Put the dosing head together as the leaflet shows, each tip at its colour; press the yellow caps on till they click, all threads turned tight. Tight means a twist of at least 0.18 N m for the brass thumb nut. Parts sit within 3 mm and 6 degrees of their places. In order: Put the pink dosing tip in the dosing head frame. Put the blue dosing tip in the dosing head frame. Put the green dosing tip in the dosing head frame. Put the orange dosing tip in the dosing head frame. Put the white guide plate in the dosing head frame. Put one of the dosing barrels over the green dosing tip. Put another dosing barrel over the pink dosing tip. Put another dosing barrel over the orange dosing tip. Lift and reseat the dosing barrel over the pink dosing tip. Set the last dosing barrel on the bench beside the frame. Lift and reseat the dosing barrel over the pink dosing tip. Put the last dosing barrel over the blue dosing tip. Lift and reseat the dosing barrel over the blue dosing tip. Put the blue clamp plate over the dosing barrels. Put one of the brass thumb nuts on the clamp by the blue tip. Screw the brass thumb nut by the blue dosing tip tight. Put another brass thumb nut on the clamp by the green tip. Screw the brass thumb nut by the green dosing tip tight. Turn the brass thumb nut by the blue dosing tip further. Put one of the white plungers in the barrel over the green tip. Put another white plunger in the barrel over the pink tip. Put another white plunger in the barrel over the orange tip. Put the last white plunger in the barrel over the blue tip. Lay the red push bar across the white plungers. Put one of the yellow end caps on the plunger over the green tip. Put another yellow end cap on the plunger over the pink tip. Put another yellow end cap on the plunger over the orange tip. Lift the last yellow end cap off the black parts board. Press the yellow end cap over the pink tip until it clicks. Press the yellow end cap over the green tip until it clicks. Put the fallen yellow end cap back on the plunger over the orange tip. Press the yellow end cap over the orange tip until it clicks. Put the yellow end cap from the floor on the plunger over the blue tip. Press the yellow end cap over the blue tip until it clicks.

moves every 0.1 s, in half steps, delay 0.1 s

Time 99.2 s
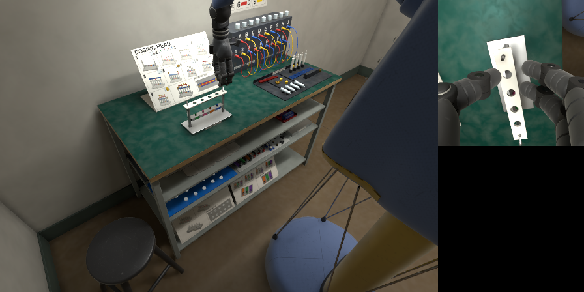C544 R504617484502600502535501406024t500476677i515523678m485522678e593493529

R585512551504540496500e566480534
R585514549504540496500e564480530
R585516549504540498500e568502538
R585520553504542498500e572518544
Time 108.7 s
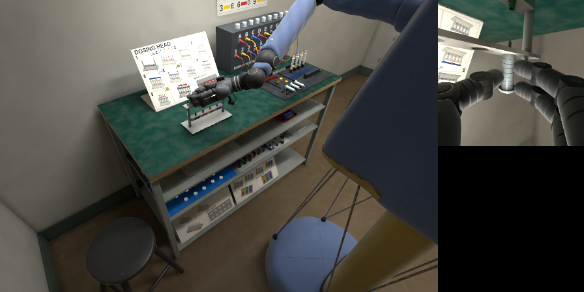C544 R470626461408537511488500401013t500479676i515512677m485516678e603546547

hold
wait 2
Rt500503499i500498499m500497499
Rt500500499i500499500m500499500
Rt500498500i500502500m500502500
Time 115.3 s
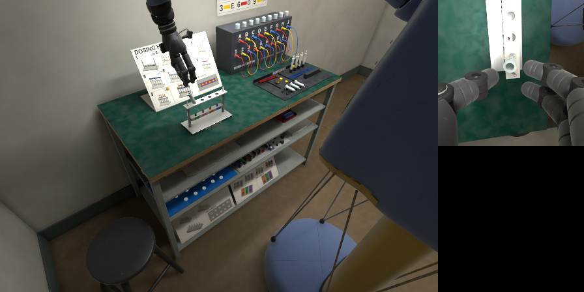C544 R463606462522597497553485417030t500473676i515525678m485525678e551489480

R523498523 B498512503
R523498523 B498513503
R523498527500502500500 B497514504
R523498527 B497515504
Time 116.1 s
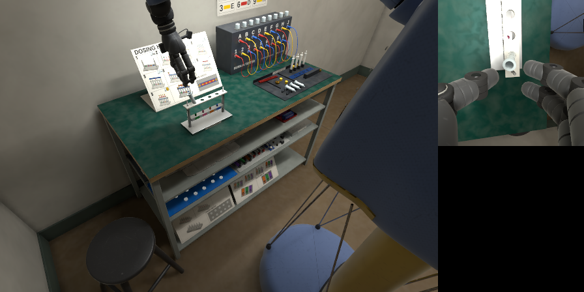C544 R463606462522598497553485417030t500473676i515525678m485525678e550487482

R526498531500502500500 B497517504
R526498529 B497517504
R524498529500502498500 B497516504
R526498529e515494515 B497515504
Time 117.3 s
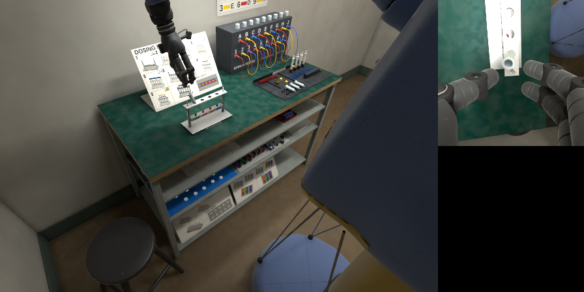C544 R463606461522597497554485417030t500473676i515525678m485525678e547484480

R513498515 B498509502
R513498513 B499508502
R512498509 B499506502
R508498508 B499505501
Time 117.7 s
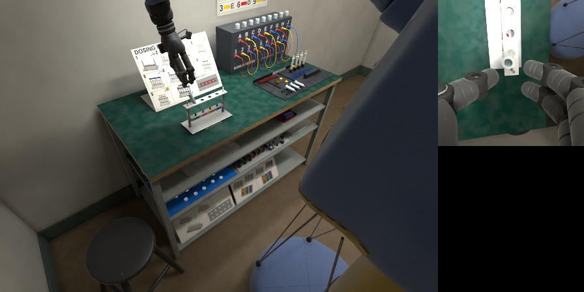C544 R463606461522597497553485417030t500473676i515525678m485525678e547483480

R506498506 B499504501
R504498502 B500503501
hold
R500498498
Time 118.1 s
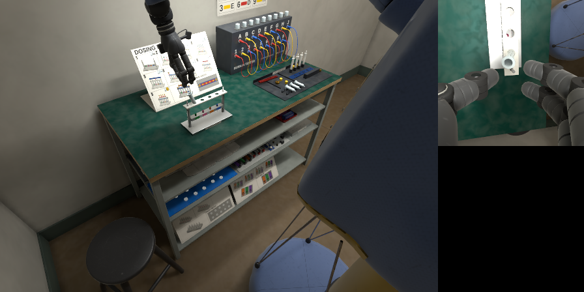C544 R462606461522597497554485417030t500473676i515525678m485525678e547483479

hold
hold
hold
R494496500498496492500e472500470
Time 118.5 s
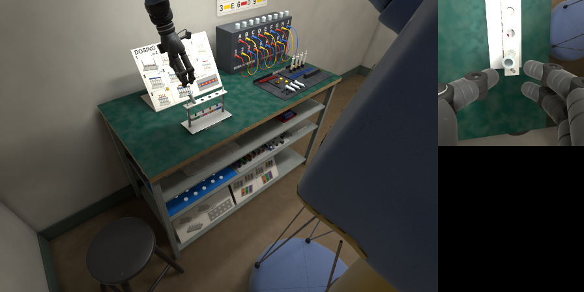C544 R462606461522597497554485417030t500473676i515525678m485525678e547483479

R488496503497494486500e449496441
R484504501497492482500e430498416
R486514501497492480500e423504404
R494516502497494484500e440510425
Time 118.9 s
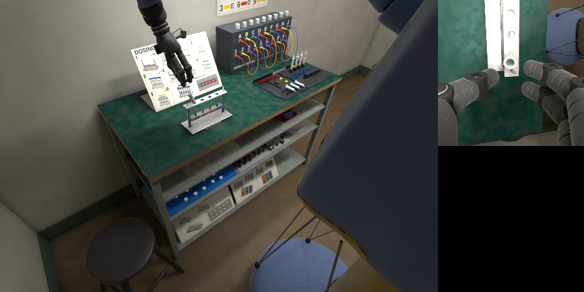C544 R460607462533594496556477420030t500473676i515525678m485525678e534482463

R502516500499496490500e464512456
R506510498
hold
R502498498
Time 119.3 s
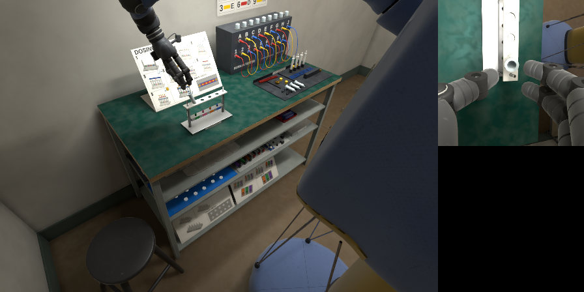C544 R460610463540592495556472422030t500473676i515525678m485525678e530483458

hold
hold
hold
hold
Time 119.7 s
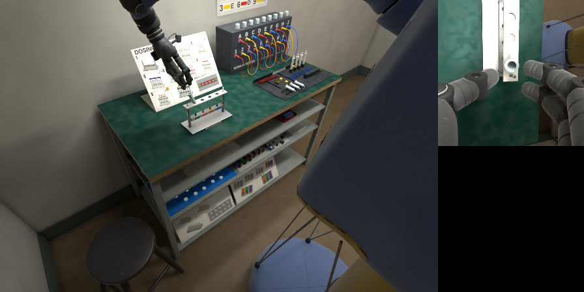C544 R460610463539592495556472422030t500473676i515525678m485525678e530483458

R500498498
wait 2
R512516495500498504500
R522532493500498506500
R520530497
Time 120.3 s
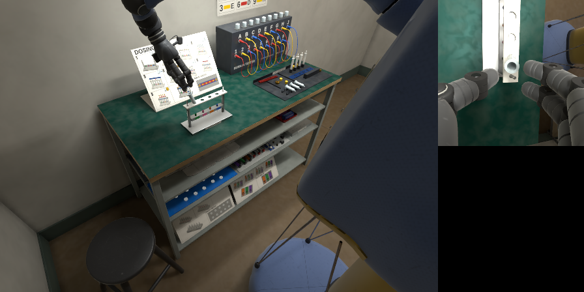C544 R462614462537593496557473422030t500473676i515525678m485525678e533484463

R512520497500500502500
R506514496
R504508494
hold
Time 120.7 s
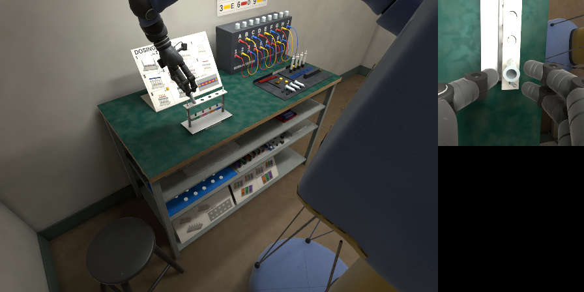C544 R464618462537593496558474423030t500473676i515525678m485525678e534486466

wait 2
R500498498
Rt500504500i500497500m500497500
Ri500496500m500496500
Rt500504500
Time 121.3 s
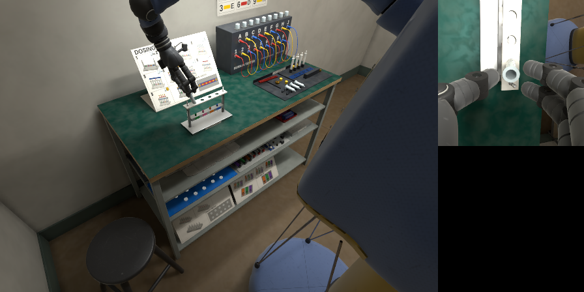C544 R464618462537593496557474423025t500475676i515523678m485523678e534486466

Rt500504500i500496500m500496500
Rt500504500i500496500m500496500
Rt500504500i500496500m500496500
Rt500504500i500496500m500496500
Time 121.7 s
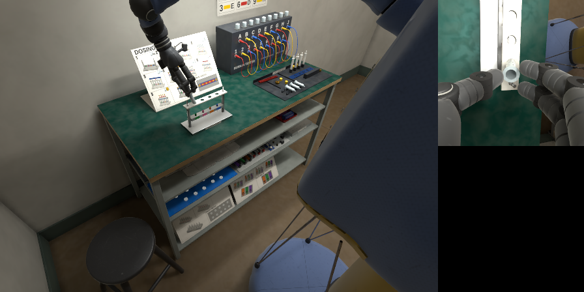C544 R464618462537593496557474423016t500480676i515519678m485519678e534486466

Rt500504500i500496500m500496500
Rt500504500i500496500m500496500
Rt500504500i500496500m500496500
Rt500504500i500496500m500496500
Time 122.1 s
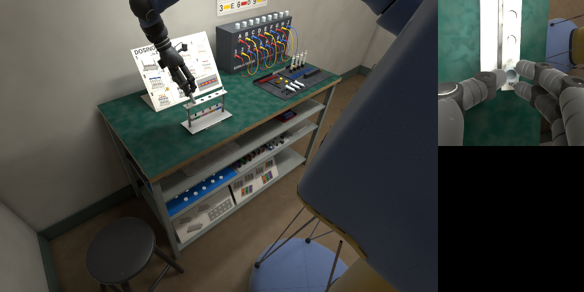C544 R464618462537593496557474423007t500485676i515514678m485514678e534486466

Rt500504500i500496500m500496500
Rt500504500i500496500m500496500
Rt500504500i500496500m500496500
Rt500504500i500496500m500495500
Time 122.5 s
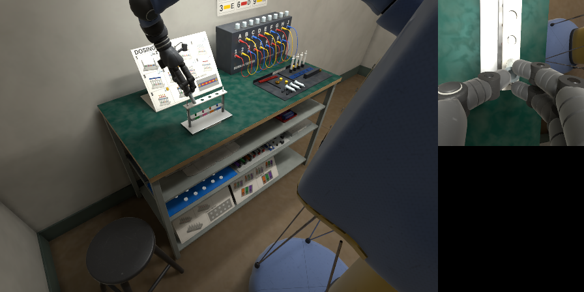C544 R464618462537593496557474423000t500489676i515510678m485510678e534486466

Rt500501499i500499499m500499499
Rt500504498i500497498m500497498
Rt500506497i500496498m500496498
hold
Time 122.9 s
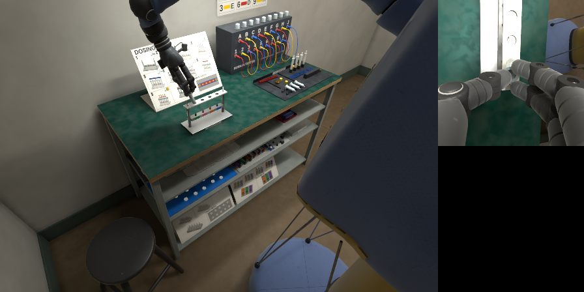C544 R464618462537593496557474423000t500489676i515510678m485510678e534486466

hold
R506496496502500506500m500495498
R512494497501500512500
R518492497503500520500
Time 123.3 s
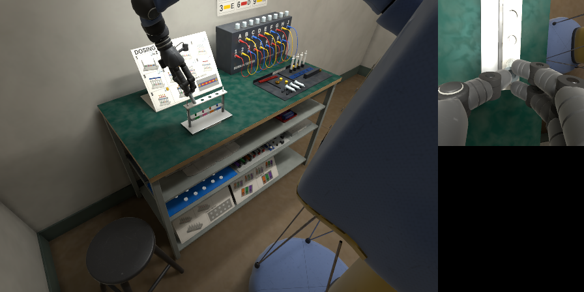C544 R465618462533595496559477422000t500489676i515510678m485510678e538484470

R520494495502500528500
R522494495502500532500
R522494493502500532500
R518494493502500528500
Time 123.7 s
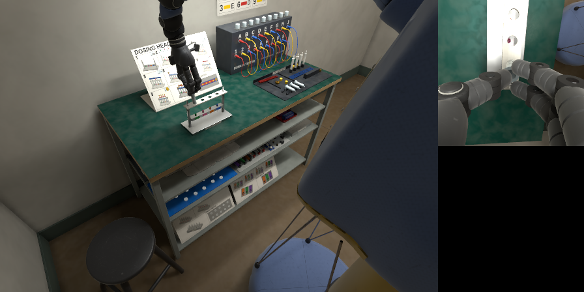C544 R469617461510599499562493422000t500489676i515510678m485510678e557481487

R514496493501500522500
R508498494501500512500
R504498498
R502498498
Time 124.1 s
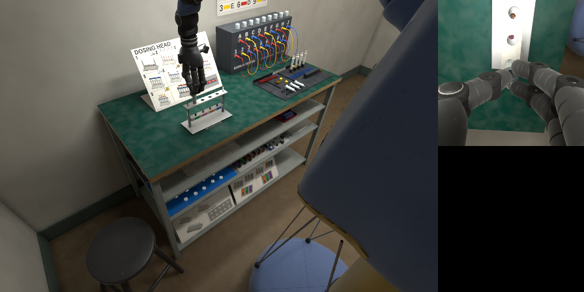C544 R471617461500600500563501422000t500489676i515509678m485510678e564481492

hold
hold
hold
R500500498t500507496i500495497m500494497
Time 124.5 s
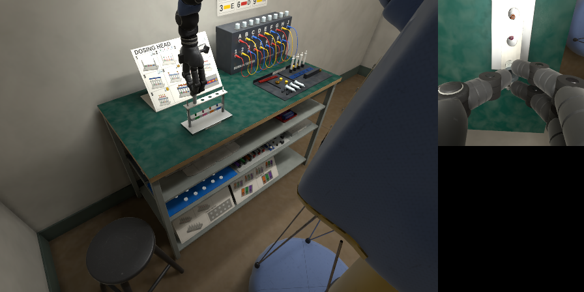C544 R471617461500600500562500422000t500489676i515509678m485510678e565481493

R500504496t500512494i500491496m500490496
R500514496t500514493i500490495m500489495e492508500
R500522496
R500526496i500489495
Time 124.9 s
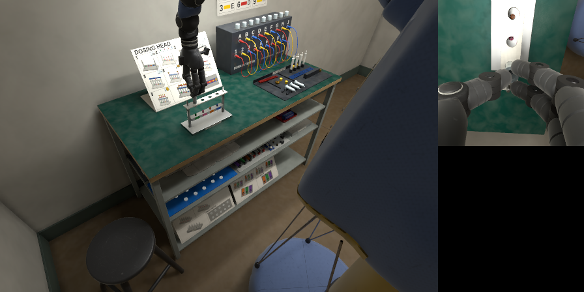C544 R471620461500600500562500422000t500489676i515509678m485510678e564482493

R500528498
R500522496
R500514496
R500510496
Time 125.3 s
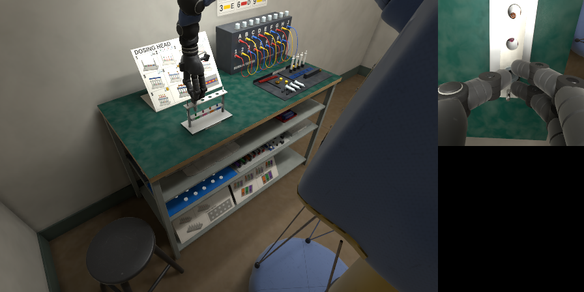C544 R471625461500600500562500422000t500489676i515509678m485510678e562485494

R500508496
R500506496
R502506496
hold
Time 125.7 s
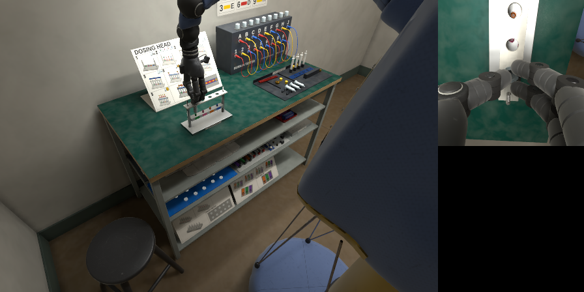C544 R471627461500600500562500422000t500489676i515509677m485510678e561487494

hold
hold
R500496496t500512494i500492496m500491496
Rt500502497i500500498m500499498
R500496496t500491500i500510500m500509500
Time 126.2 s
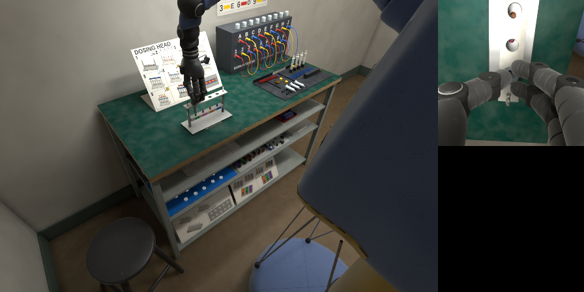C544 R471627461500600500562500422000t500489676i515509677m485510678e561487494

R500492496t500487501i500513501m500512501
R502476498500502500500t500487502i500513502m500512501
R506460502500504500500t500493501i500507501
R527452516502510500500t500498500m500502500e536472508
